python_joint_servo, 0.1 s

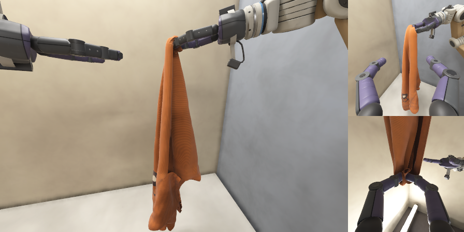R joints 125 39 -59 78 -64 24 13, 459 -123 1696, 49 84 -21, -86 51 1, 1, tips 0 -12 144, 0 5 143. L joints 137 45 -92 107 -21 12 -141, 414 40 1660, 44 -89 -10, -89 -45 0, 90, tips 0 53 146, 0 -53 147. Torso joints 723. Base. Head -14 19. Camera 106 -23 1635, 92 -23 -33, -25 -97 0
right.servo_j([2.184, 0.681, -1.031, 1.362, -1.114, 0.414, 0.232])
right.gripper.move(0.001)
right.move_thumb(0.000, -0.012, 0.144)
right.move_index(0.000, 0.005, 0.143)
left.servo_j([2.389, 0.791, -1.611, 1.864, -0.375, 0.217, -2.459])
left.gripper.move(0.090)
left.move_thumb(0.000, 0.053, 0.146)
left.move_index(0.000, -0.053, 0.147)
torso.move(0.723)
base.move(0.000, 0.000, 0.000)
head.move(-0.251, 0.330)

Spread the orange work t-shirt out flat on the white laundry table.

right.servo_j([2.184, 0.681, -1.031, 1.362, -1.113, 0.414, 0.233])
right.gripper.move(0.000)
right.move_thumb(0.000, 0.018, 0.126)
right.move_index(0.000, -0.033, 0.113)
left.move_thumb(0.000, 0.054, 0.146)
left.move_index(0.000, -0.053, 0.146)
head.move(-0.250, 0.322)
